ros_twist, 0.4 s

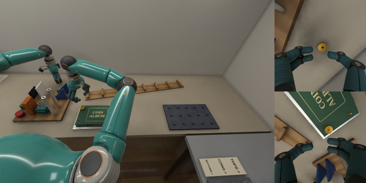R 467 38 93, 0 -1 -100, -92 40 0, 33, tips 0 -26 129, 12 24 131, -12 25 131. L 651 324 34, -1 0 -100, 75 67 0, 34, tips 0 26 130, 12 -25 131, -12 -25 131. Base. Camera -2 -337 651, 73 7 -68, 15 -99 6

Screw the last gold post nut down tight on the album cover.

right_twist: {linear: {x: 0.000, y: 0.000, z: 0.000}, angular: {x: 0.00, y: 0.00, z: 0.00}}
right_gripper: {position: 0.033}
right_thumb: {thumb_x: 0.000, thumb_y: 0.000, thumb_z: 0.000}
right_index: {index_x: 0.000, index_y: 0.000, index_z: 0.000}
right_middle: {middle_x: 0.000, middle_y: 0.000, middle_z: 0.000}
left_twist: {linear: {x: 0.003, y: 0.018, z: -0.035}, angular: {x: 0.00, y: 0.00, z: 0.00}}
left_gripper: {position: 0.033}
left_thumb: {thumb_x: 0.000, thumb_y: 0.000, thumb_z: 0.000}
left_index: {index_x: 0.000, index_y: 0.000, index_z: 0.000}
left_middle: {middle_x: 0.000, middle_y: 0.000, middle_z: 0.000}
cmd_vel: {linear: {x: 0.000, y: 0.000}, angular: {z: 0.000}}
